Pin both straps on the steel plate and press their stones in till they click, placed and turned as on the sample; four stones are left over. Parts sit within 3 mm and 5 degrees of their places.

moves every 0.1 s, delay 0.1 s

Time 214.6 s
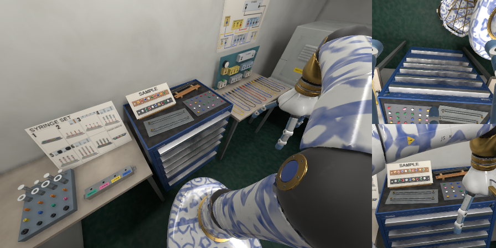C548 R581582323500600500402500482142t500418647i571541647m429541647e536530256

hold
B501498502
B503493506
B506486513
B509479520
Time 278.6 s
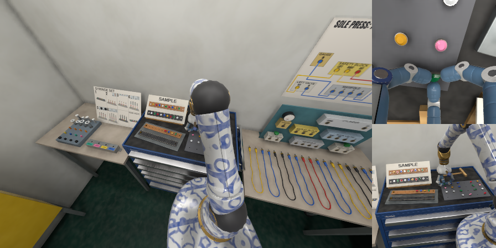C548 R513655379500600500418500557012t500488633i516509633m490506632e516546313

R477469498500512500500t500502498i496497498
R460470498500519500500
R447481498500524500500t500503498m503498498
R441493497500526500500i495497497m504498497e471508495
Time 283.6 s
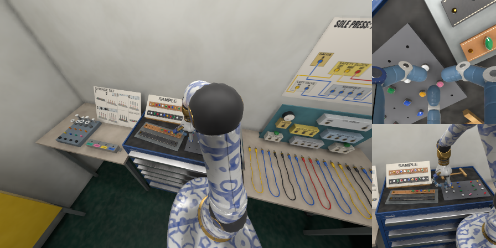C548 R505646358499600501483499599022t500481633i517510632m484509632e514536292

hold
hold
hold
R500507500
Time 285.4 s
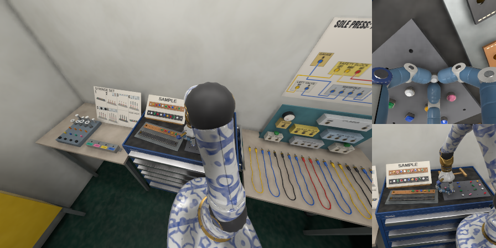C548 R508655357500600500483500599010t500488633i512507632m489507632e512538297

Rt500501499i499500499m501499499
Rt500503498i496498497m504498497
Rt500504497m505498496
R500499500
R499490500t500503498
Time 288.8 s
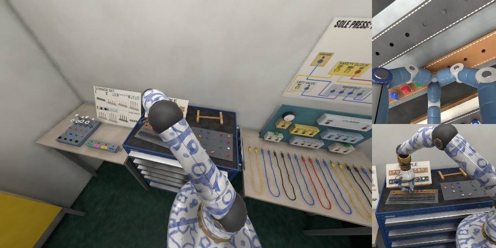C548 R455652378500600500482500598008t500488632i511506633m490506633e487558310

R500508500
R500510500
R500512500i495498497m504497498
R500512500
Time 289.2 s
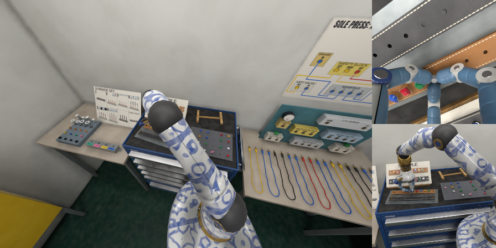C548 R455654378500600500482500598009t500488632i511506632m489506632e486559311

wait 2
R500505500t500502500i497499499m503499499
R500501500t500500501i499500500m501500500
R500500500t500499500i501500500m499500500
R500499500t500498500i502501500m498501500
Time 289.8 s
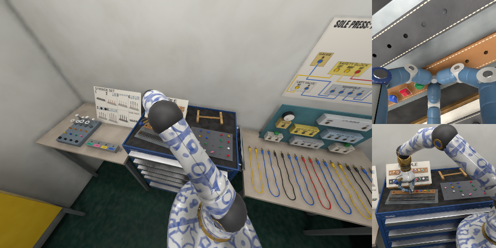C548 R455654378500600500482500598009t500488632i511506632m489506632e487559310

Rt500497500i503502500
R501497499t500495500i504502500m496503500
R504487499500501500500i503502501m496503501
R511478499500503500500t500497501
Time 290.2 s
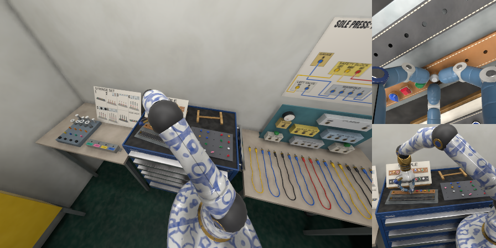C548 R456653378500600500483500598016t500484632i514508631m487508632e487559310

R529477499500508500500
R547482499500512500500t500499501i501501501
R557489499500514500500m499500500
R560496498500516500500i501501500e520484493
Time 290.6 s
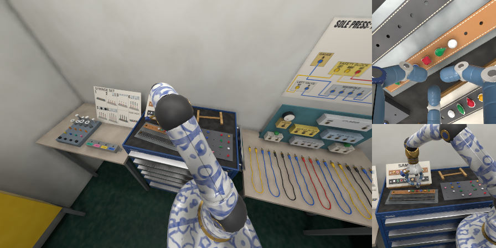C548 R470644378500600500495500600021t500481633i516509633m484509632e493551307

R561499498499517500500
R562500498499518499500
R562500498500517499500
R560500499500516499500
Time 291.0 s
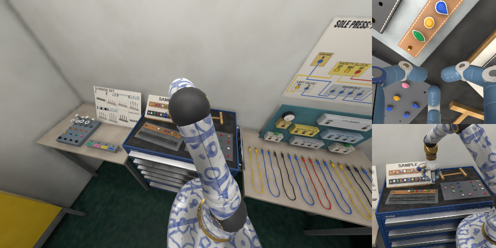C548 R496644377500600500521500598022t500481633i516510632m484509632e502545305

R557502498499515499500
R553505499500513500500
R539510499500508500500
R525513499500505499500
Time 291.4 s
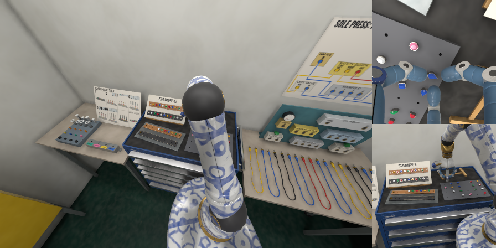C548 R521646377499600500541500591022t500481633i517510632m484509632e511543307

R512510500
hold
hold
hold
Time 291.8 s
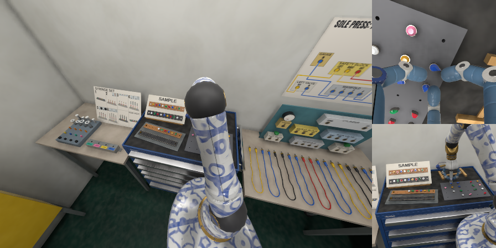C548 R524649377500600500543500591022t500481633i517510632m484509632e512544308

R499508500500497500500
R499515500500494500500
R500517500500495500500
R501513500
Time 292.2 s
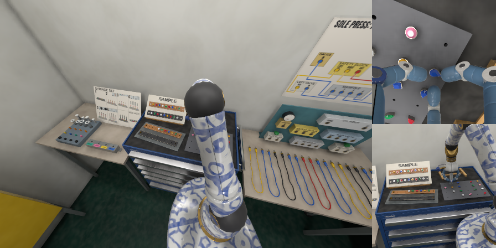C548 R524653377500600500538500593022t500481633i517510632m484509632e512545310

R500507500
R500502500
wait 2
Rt500505500i496498500m504498500
R500500500
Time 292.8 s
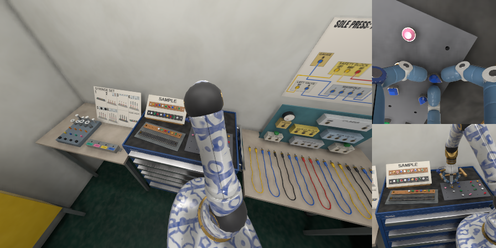C548 R524655377500600500537500593022t500481633i516510632m484509632e511546311

Rt500505500i496497500m504498500
Rt500504500i496497500m504498500
Rt500504500i496497500m504498500
Rt500504500i496498500m504498500
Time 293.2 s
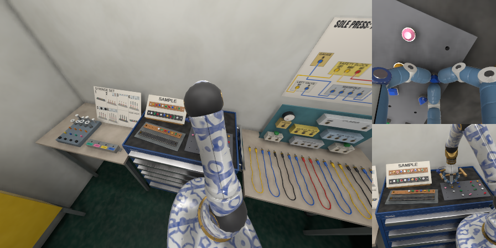C548 R524655377500600500537500593011t500487633i512507633m488507632e511546311

Rt500499500i495498500m500499500
Rt500501498i497499498m503498498
Rt500503497i495497496m505497496
Ri496498496
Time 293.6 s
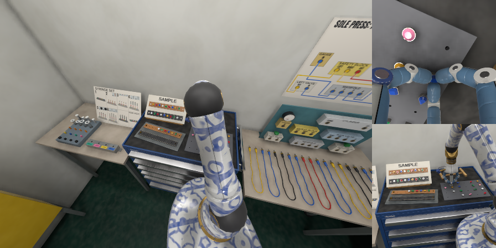C548 R524655377500600500537500593008t500488633i510505633m488506633e511546311

R499494500i497499497m505498497e497500498
R498483500
R487473500i496498497
R472467502
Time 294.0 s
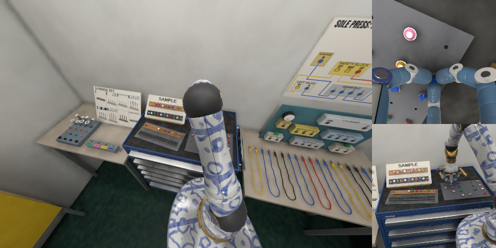C548 R523652377500600500537500593008t500488633i510506633m489506633e511545309

R456473503499499500500m505497496
R447487503
R442497504
R440500504
